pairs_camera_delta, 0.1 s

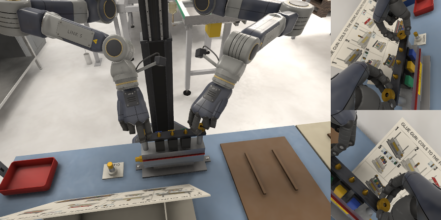R -65 64 590, 4 72 69, 28 65 -70, 18, tips 15 31 124, 24 63 125, 6 65 125, -9 40 58, -21 40 52. L 105 45 597, 5 72 69, 71 -51 48, 18, tips 16 -31 124, 24 -63 125, 6 -65 125, -10 -40 59, -21 -39 53. Base. Camera 1483, -4 -72 -69

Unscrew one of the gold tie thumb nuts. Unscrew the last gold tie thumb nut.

R: position x=-1 y=+1 z=-1 rotation rx=-0.6 ry=-13.1 rz=-13.1 grip=-15 thumb thumb_x=+2 thumb_y=+25 thumb_z=-9 index index_x=-2 index_y=-11 index_z=-4 middle middle_x=+0 middle_y=-11 middle_z=-5 ring ring_x=+0 ring_y=+1 ring_z=-1 little little_x=+0 little_y=+0 little_z=+0 | L: position x=+1 y=+0 z=-1 rotation rx=-0.8 ry=-13.4 rz=-12.7 grip=-15 thumb thumb_x=+2 thumb_y=-25 thumb_z=-9 index index_x=-2 index_y=+12 index_z=-4 middle middle_x=+0 middle_y=+13 middle_z=-6 ring ring_x=+0 ring_y=-1 ring_z=-1 little little_x=+0 little_y=-1 little_z=-1 | base forward=+0 left=+0 turn_left=+0.0
